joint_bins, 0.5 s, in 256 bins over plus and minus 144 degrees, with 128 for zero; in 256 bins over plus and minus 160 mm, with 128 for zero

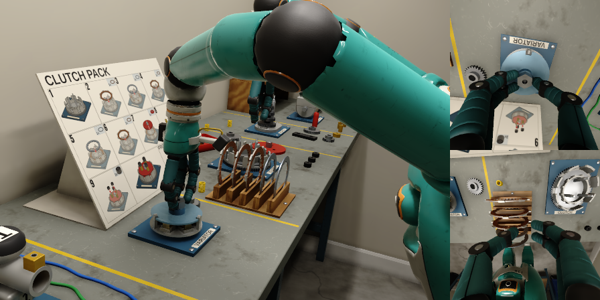R joints 140 62 -80 96 115 -98 159, 497 -117 184, 0 0 -100, -4 -100 0, 20, tips 0 -19 145, 12 18 146, -12 18 147. L joints 146 61 -114 91 -61 74 140, 561 162 72, 0 0 -100, -2 100 0, 21, tips 0 20 145, 12 -18 147, -12 -17 147. Torso joints 341. Base. Camera 277 854 406, 27 -91 -30, -95 -31 10

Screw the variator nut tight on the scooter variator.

128 128 128 128 128 128 128 40 128 128 128 128 128 128 128 128 128 128 128 129 128 128 128 125 0 128 103 113 128 149 118 128 148 119 128 128 128 128
